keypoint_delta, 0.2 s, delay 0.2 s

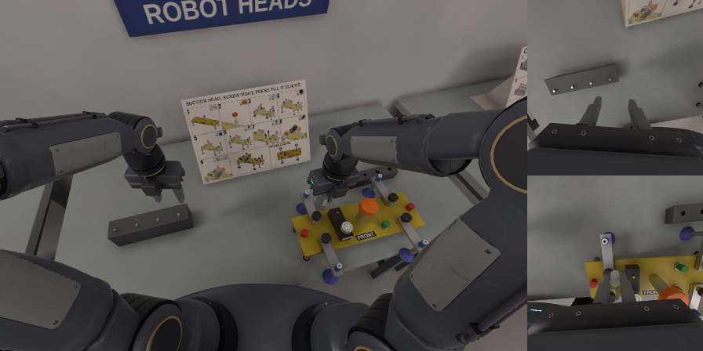R 167 571 339, -1 100 0, 96 0 27, 17. L -240 529 319, 0 100 0, 100 0 -2, 48. Base. Head 1 54. Camera 1596, 0 81 59, 100 0 0

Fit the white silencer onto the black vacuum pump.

R549518487517500504485500495 L501500500 B500500500
